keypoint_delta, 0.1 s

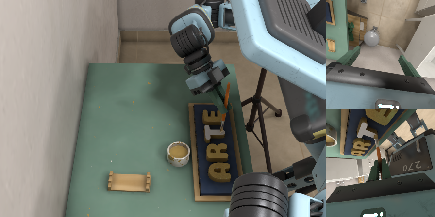R 185 886 827, 51 69 -51, 70 0 71, 9. L 124 686 275, 0 100 0, 2 0 -100, 110. Base. Camera 1016, 1 73 68, 100 -2 0

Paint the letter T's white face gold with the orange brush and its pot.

R492501494508500507496500494 L500500500 B500500500
